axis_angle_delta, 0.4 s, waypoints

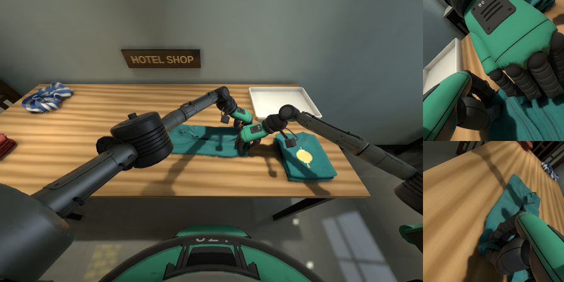R 449 -144 816, 0 4 -100, -1 100 4, 2, tips 16 41 122, 20 57 125, 4 57 124, -12 55 122, -28 57 109. L 552 -141 815, 1 -5 -100, 0 100 -5, 0, tips 16 -46 121, 21 -61 125, 4 -60 125, -13 -56 122, -28 -58 109. Base. Head 0 48. Camera 114 0 1323, 60 0 -80, 0 -100 0

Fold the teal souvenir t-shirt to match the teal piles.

right position: 0.0 0.2 0.3; rotation: -0.84 0.55 0.01 0.8; gripper: 0.0; thumb: 0.3 2.5 -1.1; index: -0.1 -1.5 -0.5; middle: 0.1 -0.7 -0.2; ring: 0.0 -0.1 0.0; little: 0.0 -0.1 0.0
left position: 0.1 0.4 0.4; rotation: 0.96 0.25 0.07 0.4; thumb: 0.3 -1.9 -1.0; index: -0.1 1.6 -0.6; middle: 0.0 0.7 -0.3; ring: 0.0 0.0 0.0; little: 0.0 0.0 0.0
base: 0.0 0.0 0.0
